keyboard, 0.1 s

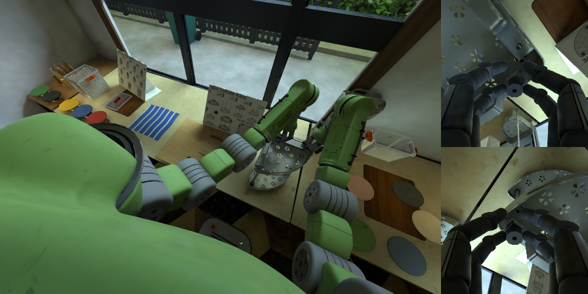R 421 584 351, 0 100 0, -97 0 -26, 15, tips 18 -16 146, 18 14 145, -18 19 146, -18 -19 147. L 280 583 423, -1 100 1, -35 -1 93, 19, tips 18 17 147, 18 -17 147, -18 -19 147, -18 20 147. Base. Camera 903, 0 85 53, 100 0 0

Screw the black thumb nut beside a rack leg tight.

R> z14 index 0 1 0 middle 0 1 0 ring 0 -1 0 L> x19 thumb 0 -4 -2 index 0 6 -3 middle 0 7 -3 ring 0 -6 -3
